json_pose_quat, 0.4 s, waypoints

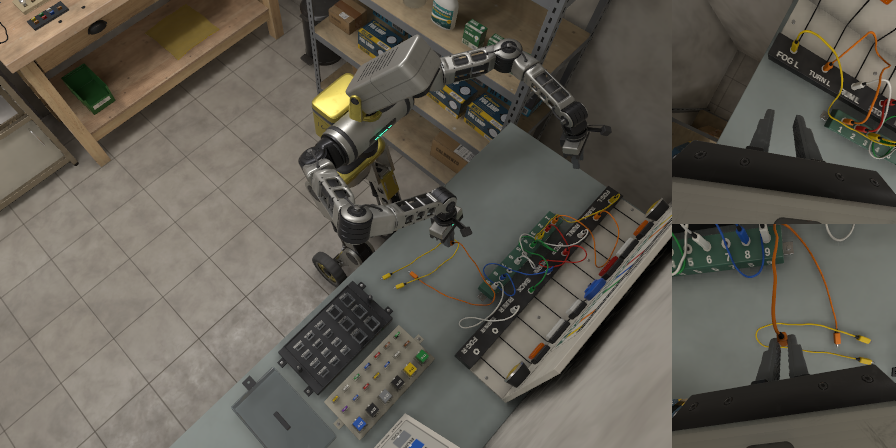R 455 -62 987, 26 3 -96, 12 -99 1, 12. L 581 437 1012, 39 11 -91, 27 -96 0, 28. Base. Camera 726 -736 2469, -34 29 -89, 71 70 -5
{"right": {"position": [0.455, -0.062, 0.987], "rotation": [0.006, -0.989, -0.060, -0.133], "gripper": 0.012}, "left": {"position": [0.581, 0.437, 1.012], "rotation": [0.028, -0.969, -0.132, -0.207], "gripper": 0.028}, "base": [0.000, 0.000, 0.000]}

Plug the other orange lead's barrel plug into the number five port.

{"right": {"position": [0.526, 0.042, 0.994], "rotation": [0.040, -0.953, -0.135, -0.268], "gripper": 0.000}}
